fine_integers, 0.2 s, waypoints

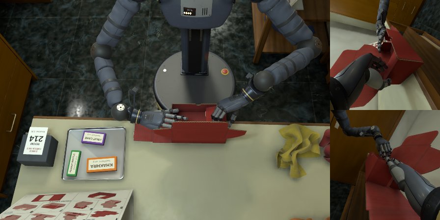R 519 -80 10, 1 67 -74, 23 72 66, 29, tips 54 104 75, 27 144 97, 4 153 102, -17 144 98, -40 123 85. L 537 120 79, 62 -13 -78, -3 98 -19, 31, tips 15 -24 124, 21 -71 126, 4 -69 125, -12 -70 122, -27 -72 109. Base. Camera 1015 6 1218, -42 -9 -90, -7 100 -7
51902,-7955,1041,-3382,-28450,-10996,2919,5401,10413,7484,2695,14389,9656,389,15275,10200,-1736,14446,9800,-3956,12251,8523,53682,12043,7866,-1146,24691,-2240,3106,1517,-2406,12448,2100,-7121,12559,438,-6903,12525,-1226,-6997,12186,-2749,-7221,10911,0,0,0

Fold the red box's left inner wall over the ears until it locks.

51764,-7926,330,-3409,-28363,-10863,3073,5631,10313,7534,2704,14392,9651,398,15279,10194,-1729,14461,9783,-4066,11996,8801,54150,11985,6192,-866,24715,-1420,3137,1529,-2390,12451,2129,-7110,12566,443,-6901,12524,-1228,-6992,12190,-2755,-7203,10911,1,1,1
